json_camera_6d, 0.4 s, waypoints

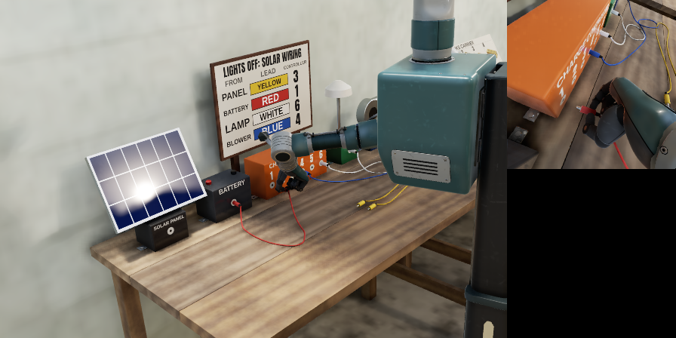R 100 74 1765, -27 82 50, 74 -15 65, 1, tips 18 34 106, 18 56 108, 7 45 64, -10 43 57, -22 41 51. Base. Camera 770, -8 -92 -37
{"arm": {"position": [0.100, 0.074, 1.765], "rotation": [-0.611, -0.547, 0.573, 0.743, -0.145, 0.653], "gripper": 0.001, "thumb": [0.018, 0.034, 0.106], "index": [0.018, 0.056, 0.108], "middle": [0.007, 0.045, 0.064], "ring": [-0.010, 0.043, 0.057], "little": [-0.022, 0.041, 0.051]}, "base": [0.000, 0.000, 0.000]}

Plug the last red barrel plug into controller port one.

{"arm": {"position": [0.091, 0.071, 1.776], "rotation": [-0.584, -0.547, 0.600, 0.770, -0.137, 0.623], "gripper": 0.000, "thumb": [0.018, 0.039, 0.104], "index": [0.019, 0.052, 0.106], "middle": [0.007, 0.044, 0.064], "ring": [-0.010, 0.043, 0.056], "little": [-0.021, 0.041, 0.052]}, "base": [0.000, 0.000, 0.000]}
